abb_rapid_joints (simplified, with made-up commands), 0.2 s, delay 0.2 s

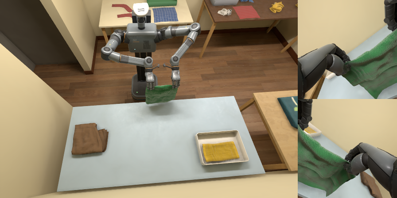R joints 95 39 -88 111 35 -79 101, 601 85 290, 38 3 -93, 92 6 38, 2, tips 18 41 121, 25 60 124, 6 59 124, -13 56 121. L joints -67 120 58 126 33 -43 91, 590 275 293, 38 3 -93, -92 -6 -38, 1, tips 17 -42 122, 25 -61 125, 6 -59 124, -13 -54 121. Torso joints 650. Base. Camera 1262 52 1329, -47 1 -88, 2 100 0
T_ROB_R: MoveAbsJ [95.1,39.4,-87.6,111.2,35.3,-78.5,100.6], v10, fine, tool0;
T_ROB_R: g_MoveTo 1.9;
T_ROB_R: Set_thumb [18.0,41.4,121.2];
T_ROB_R: Set_index [24.7,60.1,124.1];
T_ROB_R: Set_middle [5.6,59.4,123.7];
T_ROB_R: Set_ring [-13.4,55.9,120.9];
T_ROB_L: MoveAbsJ [-66.9,120.1,58.4,125.9,32.8,-43.4,91.0], v10, fine, tool0;
T_ROB_L: g_MoveTo 1.5;
T_ROB_L: Set_thumb [16.7,-42.1,121.7];
T_ROB_L: Set_index [24.7,-60.7,124.9];
T_ROB_L: Set_middle [5.6,-59.4,124.5];
T_ROB_L: Set_ring [-13.2,-54.4,121.2];
Set_torso [649.8];
Set_base [0.0,0.0,0.0];

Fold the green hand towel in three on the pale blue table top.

T_ROB_R: MoveAbsJ [95.1,38.4,-87.8,110.9,34.4,-79.0,101.3], v20, fine, tool0;
T_ROB_R: g_MoveTo 0.4;
T_ROB_R: Set_thumb [18.0,49.3,118.2];
T_ROB_R: Set_index [23.7,53.2,121.8];
T_ROB_R: Set_middle [5.6,57.3,122.4];
T_ROB_R: Set_ring [-13.5,56.2,120.9];
T_ROB_L: MoveAbsJ [-67.3,119.0,58.0,126.0,30.9,-42.5,91.7], v30, fine, tool0;
T_ROB_L: g_MoveTo 0.0;
T_ROB_L: Set_thumb [18.2,-51.3,118.6];
T_ROB_L: Set_index [23.8,-51.0,121.7];
T_ROB_L: Set_middle [5.6,-55.5,122.9];
T_ROB_L: Set_ring [-13.3,-54.6,121.1];
